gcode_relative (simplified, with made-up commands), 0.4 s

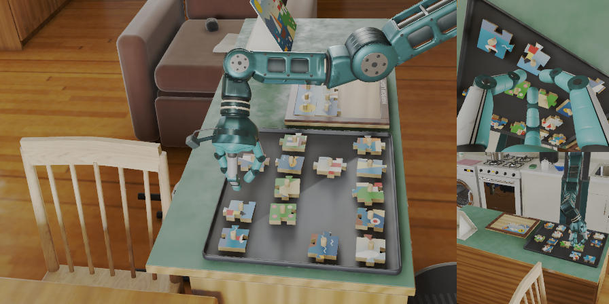R 657 86 104, 0 0 -100, -20 -98 0, 23, tips 0 -20 153, 17 10 152, -17 10 152. Base. Camera 618 1096 879, 5 -82 -57, -100 0 -7

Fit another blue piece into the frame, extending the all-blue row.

G91 G1 X-0.2 Y-0.8 Z-34.7 A0.0 B0.0 C0.0 S23.3
